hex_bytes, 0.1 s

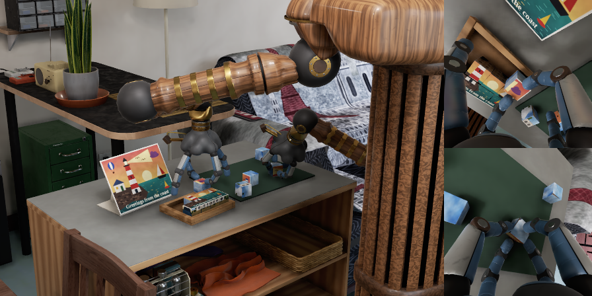R 200 810 2152, -24 77 60, 92 0 38, 38, tips 0 -29 179, 27 0 178, 0 29 179, -28 0 178. L -65 788 1945, 1 100 0, -70 1 71, 33, tips 0 25 163, 117 0 176, 0 -27 163, -115 0 177. Base. Camera 857, 0 33 95, 100 0 0

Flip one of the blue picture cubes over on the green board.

800800800800800800E5080081B7F57D58007F18007D87F38248007F1800801822800800800E84800800800800800800800800800800800800800800800
